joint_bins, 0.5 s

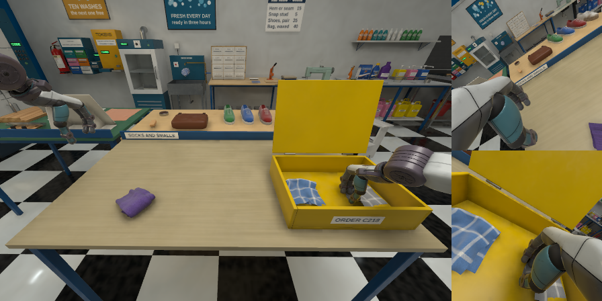R joints 133 77 -115 109 57 -51 57, 721 -477 33, 0 0 -100, 98 -19 0, 26, tips 20 31 154, 33 77 154, 9 77 155. L joints 148 71 -108 91 -95 62 -158, 797 520 254, 0 0 -100, -100 0 0, 60, tips 21 -18 153, 34 -98 155, 9 -98 155. Torso joints 367. Base. Head 0 32. Camera 244 1 520, 85 0 -52, 0 -100 0

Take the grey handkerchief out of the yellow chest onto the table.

128 128 128 128 128 128 128 6 128 133 128 128 122 128 128 122 128 128 128 128 128 128 128 128 128 128 128 128 128 128 128 128 128 128 128 128 128 128 128 128
